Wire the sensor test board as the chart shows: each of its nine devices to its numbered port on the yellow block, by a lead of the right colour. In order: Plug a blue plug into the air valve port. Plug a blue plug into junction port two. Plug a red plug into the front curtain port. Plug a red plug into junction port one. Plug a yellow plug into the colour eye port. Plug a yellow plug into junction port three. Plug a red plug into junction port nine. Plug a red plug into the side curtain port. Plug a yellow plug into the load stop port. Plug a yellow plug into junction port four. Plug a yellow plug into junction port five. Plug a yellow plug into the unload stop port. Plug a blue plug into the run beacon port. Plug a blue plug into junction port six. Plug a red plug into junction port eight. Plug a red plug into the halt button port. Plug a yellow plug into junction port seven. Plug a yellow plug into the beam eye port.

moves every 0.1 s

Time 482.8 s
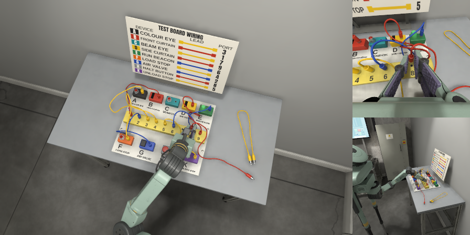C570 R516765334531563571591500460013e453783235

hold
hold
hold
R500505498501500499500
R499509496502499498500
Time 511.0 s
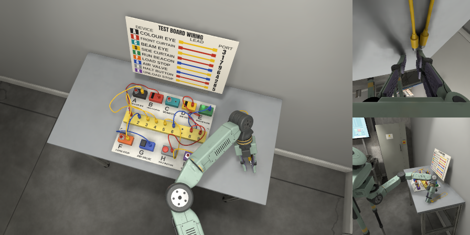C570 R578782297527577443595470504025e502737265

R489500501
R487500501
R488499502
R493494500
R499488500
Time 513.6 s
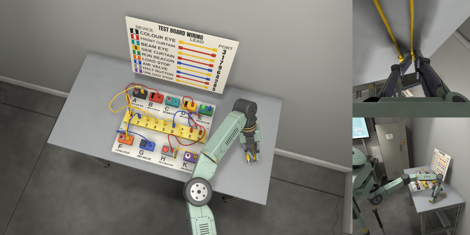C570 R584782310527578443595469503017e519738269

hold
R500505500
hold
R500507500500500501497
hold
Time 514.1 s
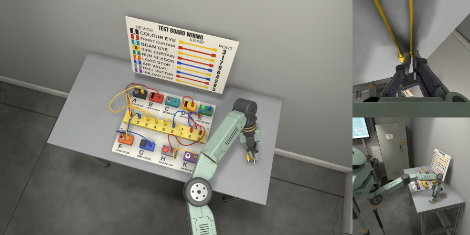C570 R584781310528577443595469503006e519738269

hold
hold
hold
hold
hold
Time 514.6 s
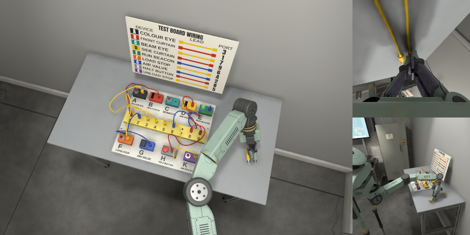C570 R584781311528578443595468503000e519738269

R500504500500500500518
R499499500
R497491500
R495482499
R494480499
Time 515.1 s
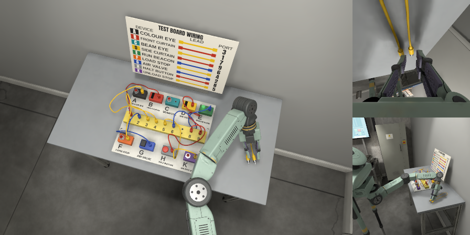C570 R583778310528578443595468503024e518736269

R494483499
R497491500
R499497500
hold
hold
R503509499500497500496
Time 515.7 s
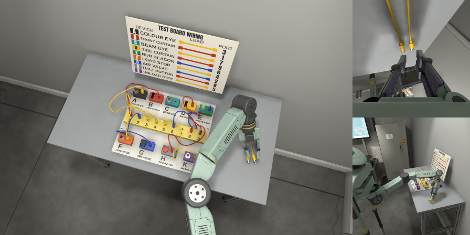C570 R581773310528578443595468503024e517734268

R506518498500494500500
R506520499500494501500
R505516500500495501500
R504512500500497500500
R503512500
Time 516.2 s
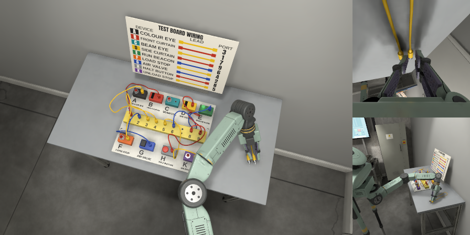C570 R584781310532578446594469512019e514738268

R501509500
R501505500500500500488
hold
hold
hold
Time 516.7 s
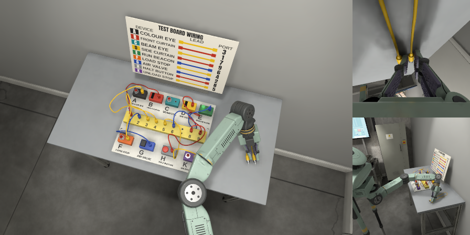C570 R584783310532578446594469512014e514739268

hold
hold
R500501500500500500495
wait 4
R497490499
R494478499502500499500
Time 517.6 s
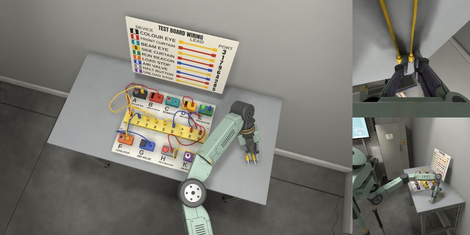C570 R584782310532578446594469512013e513738268

R492466499511502493500e476476490
R492460500520505488500e462474483
R492457500529508486500
R493457501534510485500
R494460501537510487500
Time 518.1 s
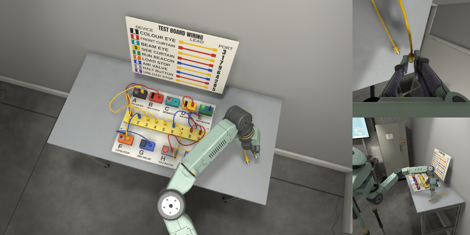C570 R580761310545586477586451484013e493726258

R495461501538510489500
R494462501538510493500
R493462501539510496500
R491459500540509499500
R488456500539507502500
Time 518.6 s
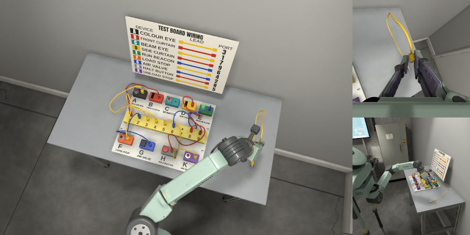C570 R576739310556577531573473437013e473720241

R484451499532505502500
R482447498524503501500
R482449497515501499500
R486455497507501497500
R489460499503500496500
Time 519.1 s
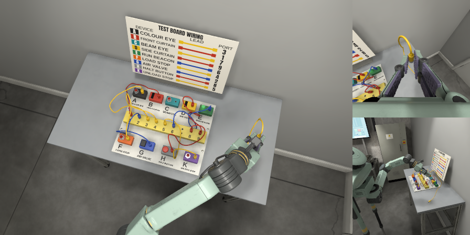C570 R567712309558559556570501428013e465716229

R492466499503500497500
R495472499503500497500
R496474500502500497500
R497475500502500498500
R498477500502500498500
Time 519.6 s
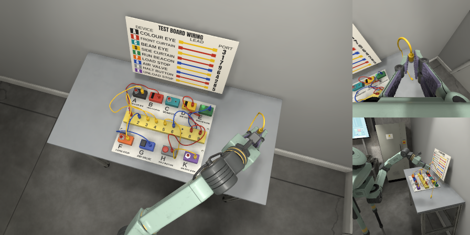C570 R564695309561554559570500428013e466712228

R499478500502500498500
R500478500502500498500
R500478500503500498500
R500477500503500497500
R500476500502500497500e507499508
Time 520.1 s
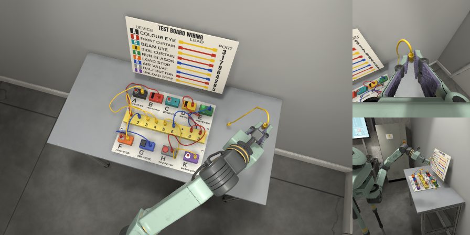C570 R564683309563548561569500428013e468709228

R500474500502500498500e509501513
R500474500503499498500e509497509
R501475500503499498500e507494503
R501485500502500498500e504495501
hold
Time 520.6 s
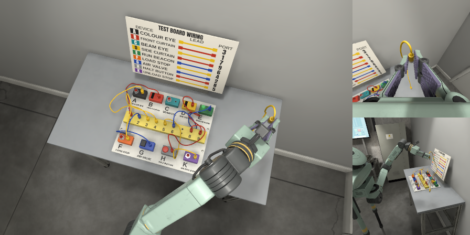C570 R564670308564544563570500428013e473707232

hold
hold
hold
hold
hold
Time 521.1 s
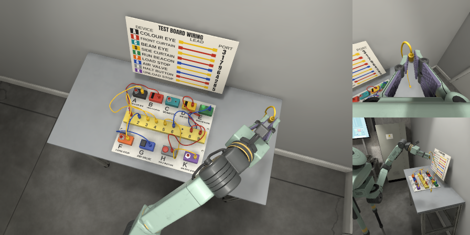C570 R564670309565543563570500428013e472707232

hold
hold
hold
hold
hold
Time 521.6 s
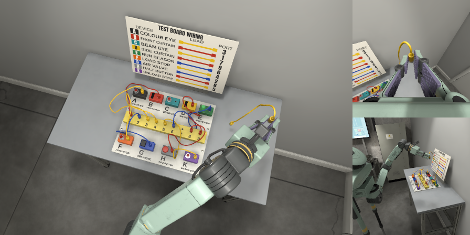C570 R564670309565543563570500428013e472707232

hold
hold
hold
hold
hold
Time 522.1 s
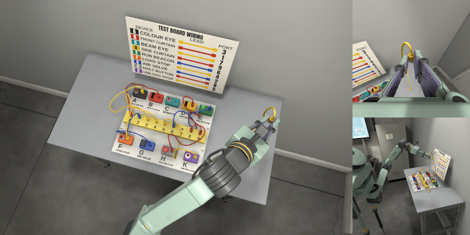C570 R564670309565543563570500428013e472707232

hold
hold
hold
hold
hold
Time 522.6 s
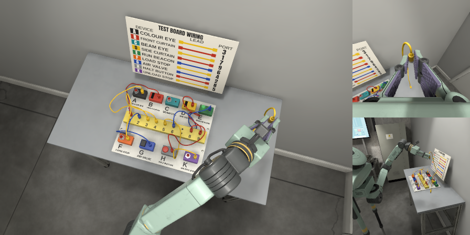C570 R564670309565543563570500428013e472707232

hold
hold
hold
hold
hold
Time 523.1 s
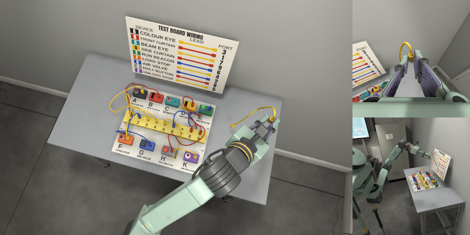C570 R564670309565543563570500428013e472707232

hold
hold
hold
hold
hold
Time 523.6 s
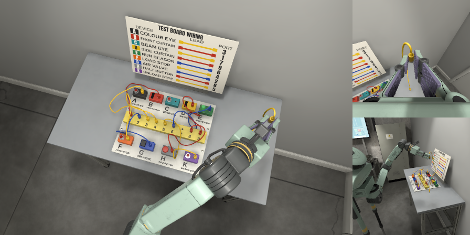C570 R564670309565543563570500428013e472707232

hold
hold
hold
hold
hold
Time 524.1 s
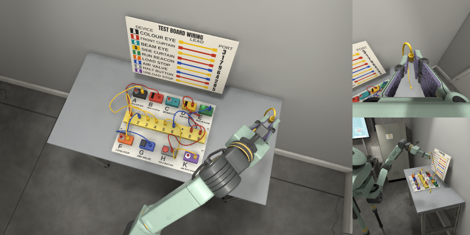C570 R564670309565543563570500428013e472707232

hold
hold
hold
hold
hold
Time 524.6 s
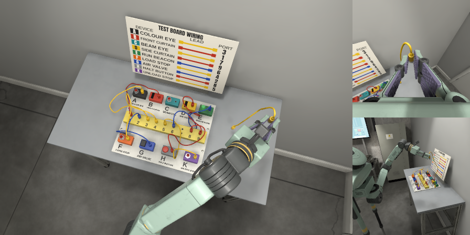C570 R564670309565543563570500428013e472707232

hold
hold
hold
hold
hold
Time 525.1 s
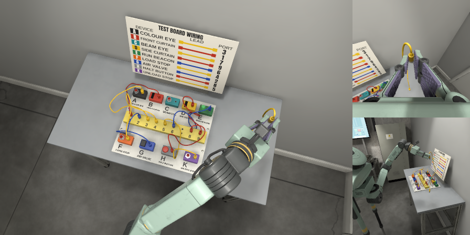C570 R564670309565543563570500428013e472707232

R496513496
R493526491
R492530490499500500500
R493529491
R496522494
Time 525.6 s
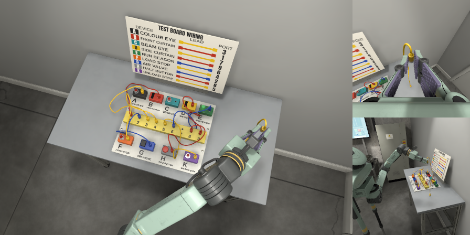C570 R561682305564544563570500428013e465715229

R498515498
R499510500
R497510502
R495511503
R492512504
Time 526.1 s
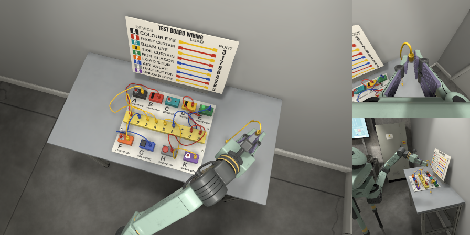C570 R559689305565544563570500428013e462720228

R484516508499497501500
R475521512497494501500
R468527516496489502500
R462533520495485502500
R461537521495482502500
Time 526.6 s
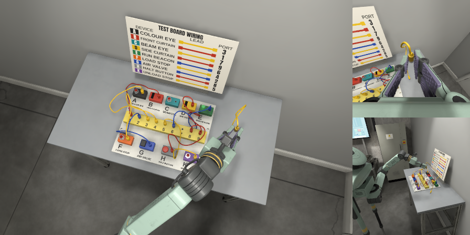C570 R545703312553549569580498440013e457725221

R462540522494479503500
R463542522495477503500
R465542521496476502500
R465543521496476502500
R465543521497477502500
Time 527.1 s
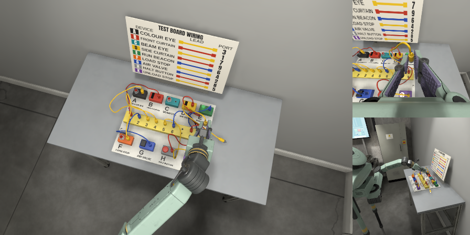C570 R526724324522557579597497475013e454722215

R466544521499479502500
R468546520499481502500
R474547516500486501500
R480548512500490501500
R489544507500495500500
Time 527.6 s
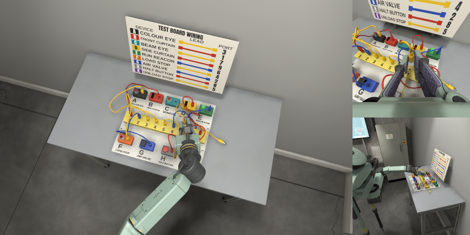C570 R508752335492559581600500510013e454727218

R496536503500498500500
R499528501
R500520500
R501510500
R500503500
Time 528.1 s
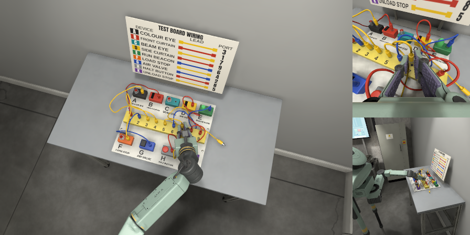C570 R507765335491558581599500511013e453735219

hold
hold
hold
R501505499502500500500
R503509498503501500500
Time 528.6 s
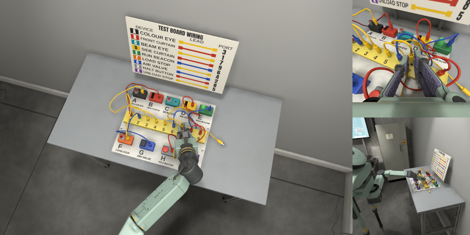C570 R508767335491557582599499511013e453736218

R502510499
R501508500
R500507500
R500506500
R500504500
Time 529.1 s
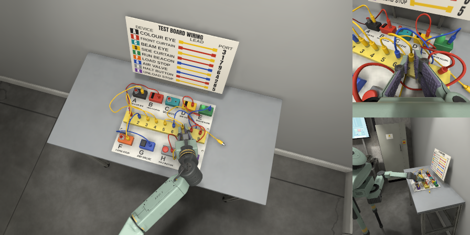C570 R508770335492556582599499510013e452739218

hold
R500503500
hold
R500504500
R500506500500500500500
R500509500501500500500
R500512500
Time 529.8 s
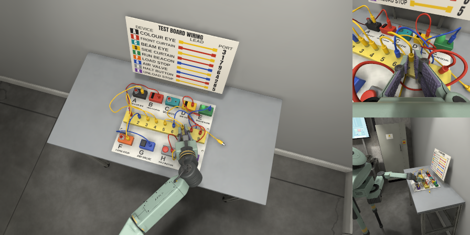C570 R508771335492554584599499510013e452741218

R500514500
R500513501
hold
R500505501
R501502500
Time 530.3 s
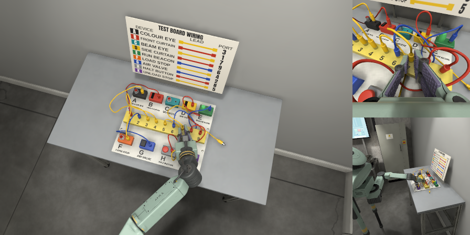C570 R508772335492555583599499510013e452742218

R501500500e501495501
R501499500e501495501
R500498500e501497501
hold
hold
hold
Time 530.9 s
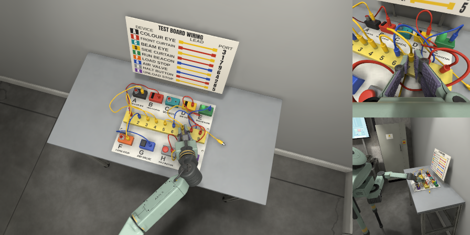C570 R508772335492556582599499510013e452740218

R501502500
R501504500
R501505500
hold
R500502500
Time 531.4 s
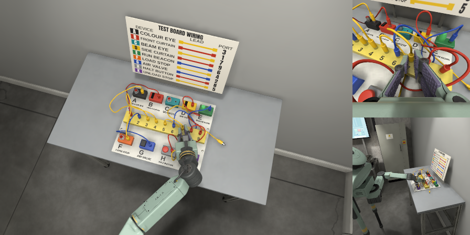C570 R508772335492555583599499510013e452741218

R500500500
hold
hold
R501500500500500500510
R501500500500500500506
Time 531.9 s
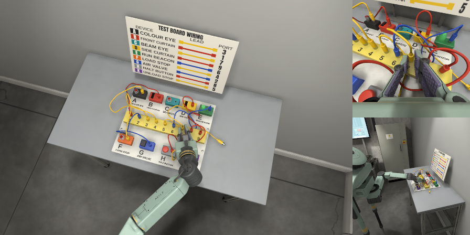C570 R508772335492556583599499510018e452741218

hold
hold
R500498495
R501492487
R504481481499499499500
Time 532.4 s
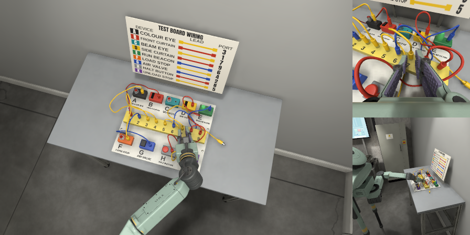C570 R509770331492556583599499510019e451740216

R509470478497498498500e501476493
R517463483490494494505e511463509
R528460495481488489500
R540468505474484486500
R548482509471481486500
